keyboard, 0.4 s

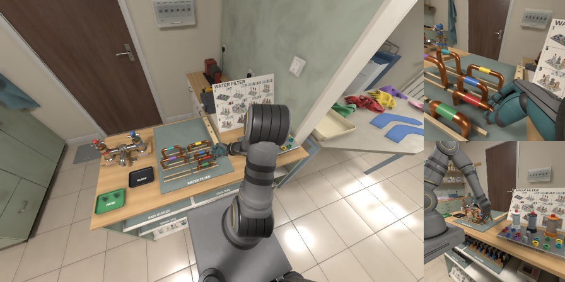R 12 647 425, -53 83 -19, -33 1 95, 9, tips 13 27 104, 17 49 105, 3 49 105. Base. Head -19 51. Camera 1546, 0 78 63, 100 0 0

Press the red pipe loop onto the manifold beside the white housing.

> r7 x9 thumb 0 2 0 index 0 -2 0 middle 0 -2 0
